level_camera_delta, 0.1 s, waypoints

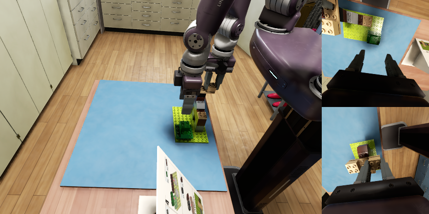R 221 436 592, -1 100 0, 100 1 2, 30. L 107 421 467, 1 100 0, 2 0 -100, 60. Base. Camera 1495, 5 69 72, 100 -7 0

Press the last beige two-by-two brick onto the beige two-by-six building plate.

R500500500500500500510 L500500500499499501500 B501500500
